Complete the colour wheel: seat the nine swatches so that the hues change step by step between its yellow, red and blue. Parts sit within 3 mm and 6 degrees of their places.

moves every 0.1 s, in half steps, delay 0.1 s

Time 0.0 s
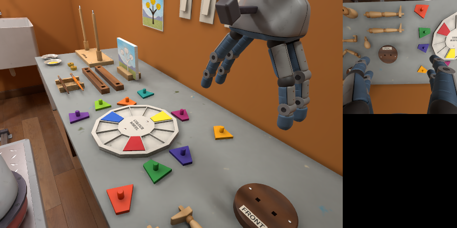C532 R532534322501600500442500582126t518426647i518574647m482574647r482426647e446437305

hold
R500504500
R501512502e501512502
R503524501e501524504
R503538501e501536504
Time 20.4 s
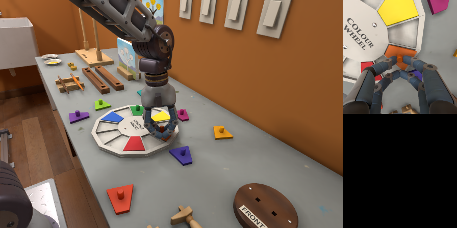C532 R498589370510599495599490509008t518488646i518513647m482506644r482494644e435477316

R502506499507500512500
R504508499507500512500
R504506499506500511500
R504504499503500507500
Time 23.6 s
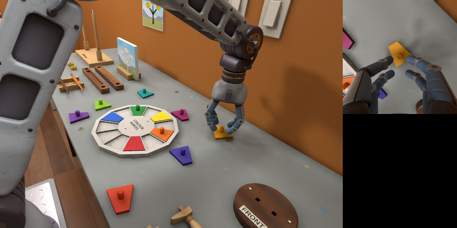C532 R544587378500600500594500466026t518479647i518521647m482520646r482480647e469491331

R500528500
R500520500
R499510498
hold
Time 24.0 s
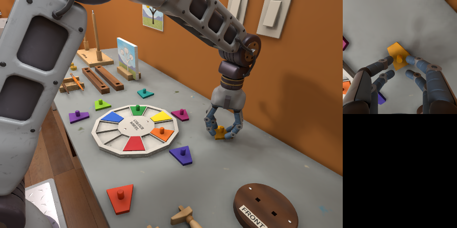C532 R544592378500600500594500466026t518479647i518521647m482520646r482480647e470492332

R500500500
hold
Rt500502500i500497499m500499500r500502500
Rt500505500i500494499m500495500r500505500
Rt500505500i500494500m500492500r500505500
Rt500505500i500495500m500496500r500505500
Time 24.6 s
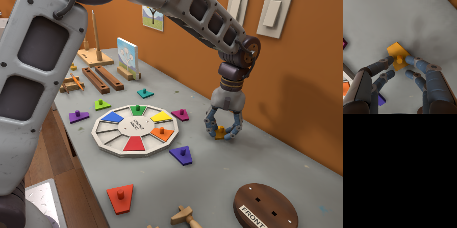C532 R544592377500600500594500466022t518481647i518519646m482519646r482481647e470492332

Rt500505500i500495500m500495500r500505500
Rt500503500i500498500m500498500r500503500
Rt500504499i500493498m500493498r500507498
Rt500509496i500486494m500487495r500513494
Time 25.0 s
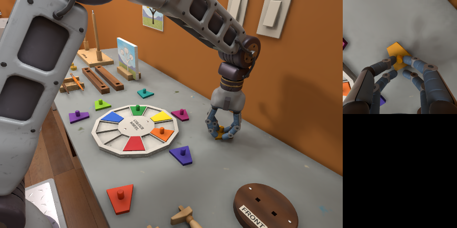C532 R544592377500600500594500466012t518486647i518514647m482513646r482487647e470492332

Rt500513493i500480490m500482491r500518491
Ri500481491r500513493
R500498500t500514494i500480491m500487494r500513494
R500490500i500481492
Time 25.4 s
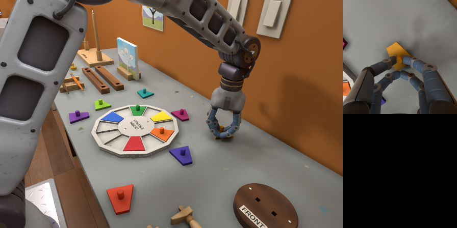C532 R544592377500600500594500466008t518488646i518512646m482505643r482494643e470492332

R498478501502498499500
R487468501502486499500t500509496i500486494m500493497r500507497
R473462502499472498500t500505498i500491497m500498499r500502499
R453470505499450496500
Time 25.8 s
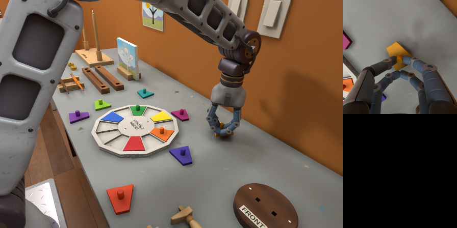C532 R543588377501600501595500470008t518488646i518512646m482506644r482494644e468490331

R437484509498430494500t500506498
R425494511497418493500t500507497i500490496m500496498r500504498
R420496513497412493500t500509497i500488495m500494498r500506498
R416498515495410493500t500510496i500486494m500492497r500508497
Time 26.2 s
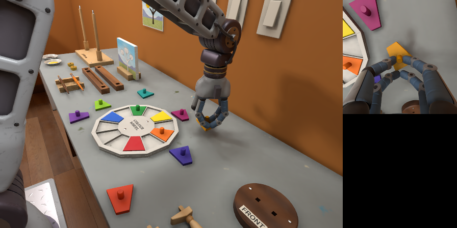C532 R531584379505600500599495515009t518487646i518513646m482506644r482493644e457485328

R416500517493410492500t500511495i500484493m500490496r500510496
R419502518493414492500t500512495i500482492m500489495r500511495
R425504518493422494500t500514494i500480491m500487493r500513493
R441506514494440496500
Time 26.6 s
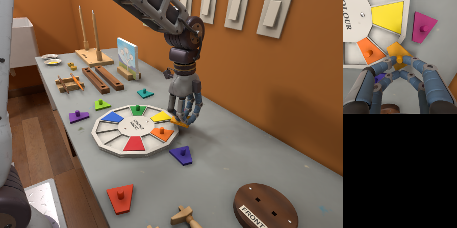C532 R514584383511599501569492572009t518488646i518512646m482506644r482494644e445480324

R459506511495458498500
R481504505497478499500t500511495i500483492m500490495r500510495
Rt500507497i500489495m500496498r500504498
Rt500505498i500491497m500498499r500502499
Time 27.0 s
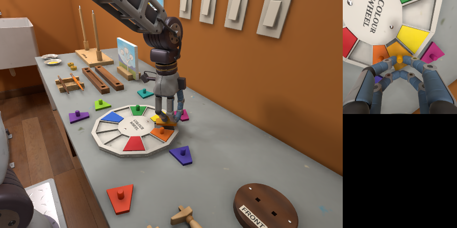C532 R505585385513599501542493590008t518488646i518512646m482505644r482494644e440479323

R500500500t500506498
R500502500
R499508498501502502500
R499514498501504502500
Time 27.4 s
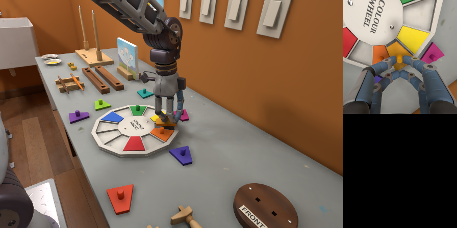C532 R505586385513599501542493590009t518487647i518513646m482506644r482493644e440479323

R497516499
R496512500
R496508500
R496506500500500504500
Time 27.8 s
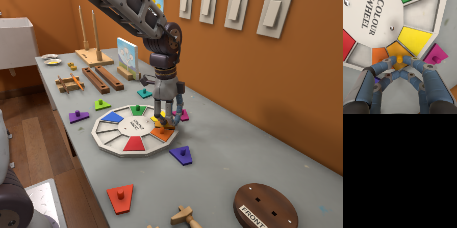C532 R504588385513599501544493590009t518487647i518513647m482506644r482493644e441479323

R500506500497500510500
R504508500499500513500
R504508500499500515500
R504506500501500513500
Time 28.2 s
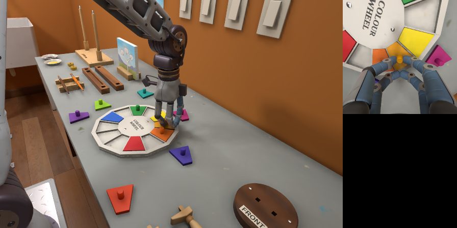C532 R504590385506600500544497590009t518488647i518513647m482506644r482493644e443480325

hold
R500502500499500503500
hold
hold
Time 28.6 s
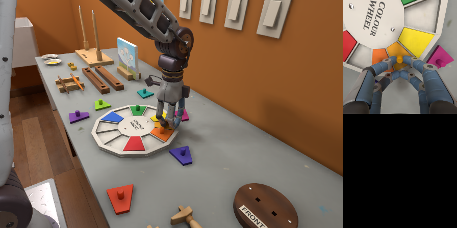C532 R504590385501600500544500590009t518488647i518513647m482506644r482493644e446481327

R500502500t500505498i500492497
Rt500502499i500497499m500499499r500501499
Rt500499500i500501500m500501500r500499500
R500500500
R500498500t500499500i500501500m500501500r500499500
R500492500t500499500i500501500m500501500r500499500
R500480500t500497500i500503500m500503500r500497500
R503468503t500494500i500506500m500509501r500492501
